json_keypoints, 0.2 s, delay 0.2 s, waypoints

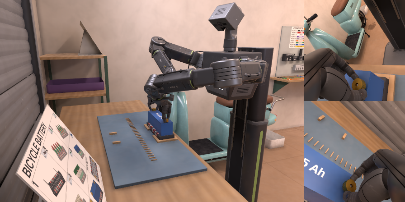R 438 -89 116, 0 0 -100, 99 -13 0, 11, tips 12 24 104, 13 56 105, 6 38 53, -8 34 48, -18 34 44. L 437 91 115, 0 0 -100, 71 70 0, 10, tips 14 -24 104, 13 -56 106, 6 -37 53, -8 -34 48, -19 -34 44. Base. Camera 791 997 461, -29 -92 -26, -95 30 -1
{"right": {"points": [437.4, -89.5, 235.8, 422.4, -87.1, 115.7, 452.7, -90.9, 115.8], "thumb": [11.6, 23.5, 104.0], "index": [12.7, 55.7, 105.4], "middle": [5.9, 37.8, 52.9], "ring": [-8.0, 34.4, 48.3], "little": [-18.2, 33.9, 43.9]}, "left": {"points": [436.8, 91.5, 234.6, 447.6, 101.8, 114.6, 426.1, 80.7, 114.6], "thumb": [13.9, -23.7, 104.1], "index": [12.6, -55.8, 105.8], "middle": [5.5, -37.0, 53.1], "ring": [-8.1, -34.2, 47.5], "little": [-18.5, -33.8, 43.6]}, "base": [0.0, 0.0, 0.000]}

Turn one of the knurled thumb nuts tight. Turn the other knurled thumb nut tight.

{"right": {"points": [437.6, -88.6, 235.0, 421.8, -101.7, 115.2, 452.2, -77.5, 114.8], "thumb": [11.9, 17.9, 104.0], "index": [12.7, 61.1, 105.5], "middle": [5.9, 37.8, 57.9], "ring": [-8.0, 34.4, 51.4], "little": [-17.6, 34.0, 43.6]}, "left": {"points": [436.5, 91.3, 234.2, 436.9, 111.6, 114.4, 437.5, 73.0, 114.1], "thumb": [12.9, -18.2, 104.1], "index": [12.6, -61.9, 105.8], "middle": [5.5, -37.0, 58.1], "ring": [-8.1, -33.1, 50.5], "little": [-17.5, -33.8, 46.7]}, "base": [0.1, -0.3, 0.000]}
